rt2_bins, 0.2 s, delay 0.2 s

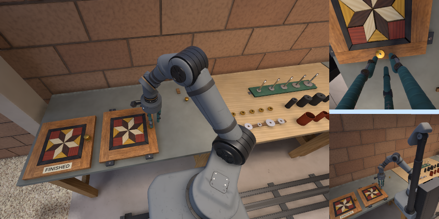R 486 140 57, 0 1 -100, 81 58 1, 42. Base. Head -10 52. Camera 14 156 767, 61 -11 -79, -17 -99 0

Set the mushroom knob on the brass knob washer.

0 147 100 128 128 128 170 172 128 128 128 128 128
